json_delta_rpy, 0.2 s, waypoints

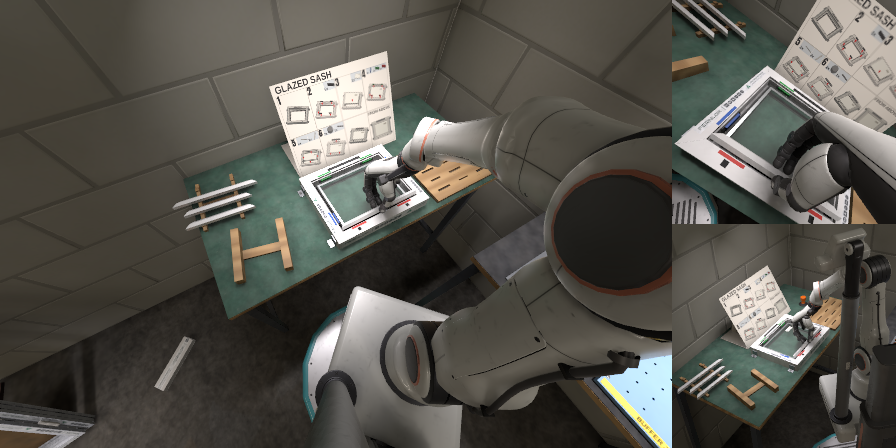R 445 182 62, -22 -17 -96, 63 73 -27, 10, tips 22 52 175, 33 83 176, 9 84 176, -14 60 80, -31 60 73. Base. Camera 2 178 698, 46 15 -87, 32 -95 0

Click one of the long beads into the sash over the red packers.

{"arm": {"position": {"x": -0.6, "y": -0.9, "z": -3.4}, "rotation": {"roll": -0.2, "pitch": 0.1, "yaw": 0.0}, "grip": 0.10, "thumb": {"thumb_x": 0.0, "thumb_y": -1.0, "thumb_z": -1.0}, "index": {"index_x": 0.0, "index_y": 4.0, "index_z": 0.0}, "middle": {"middle_x": 0.0, "middle_y": 3.0, "middle_z": 0.0}, "ring": {"ring_x": -0.2, "ring_y": 0.3, "ring_z": -0.4}, "little": {"little_x": 0.5, "little_y": 0.0, "little_z": 0.0}}, "base": {"forward": 0.1, "left": -0.1, "turn_left": 0.0}}
